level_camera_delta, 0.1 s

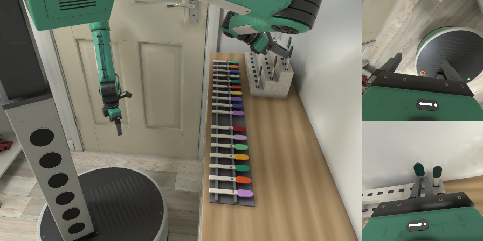R 361 430 919, 89 45 -8, -9 0 -100, 11. L -308 886 1077, 0 100 0, 47 0 -88, 110. Camera 1412, 1 62 78, 100 -1 0

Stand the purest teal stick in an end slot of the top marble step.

R499504500500500500495 L500500500500500500500
